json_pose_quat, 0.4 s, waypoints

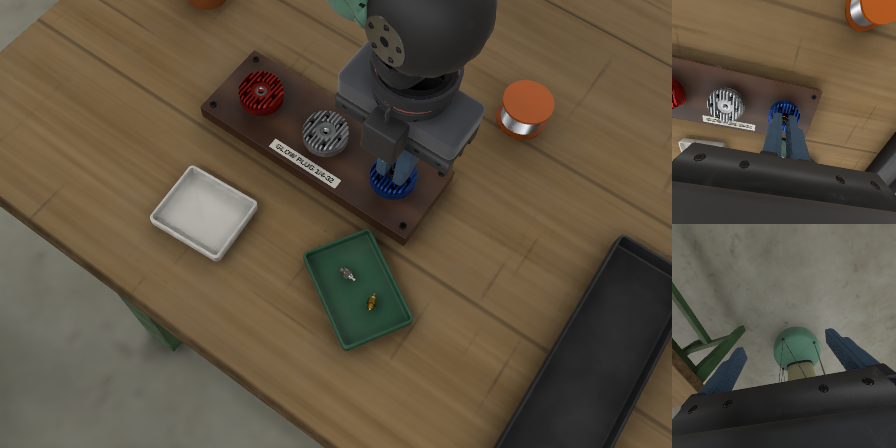R 642 4 236, 0 0 -100, 0 -100 0, 110. L 722 735 49, 0 -1 -100, 100 8 0, 8. Camera 873 446 619, -25 33 -91, 76 65 3
{"right": {"position": [0.642, 0.004, 0.236], "rotation": [0.001, 1.000, 0.000, -0.001], "gripper": 0.110}, "left": {"position": [0.722, 0.735, 0.049], "rotation": [0.004, 0.678, 0.735, -0.002], "gripper": 0.008}}

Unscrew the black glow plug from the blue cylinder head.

{"right": {"position": [0.641, 0.004, 0.236]}, "left": {"position": [0.721, 0.736, 0.049], "rotation": [0.002, 0.274, 0.962, -0.002], "gripper": 0.000}}
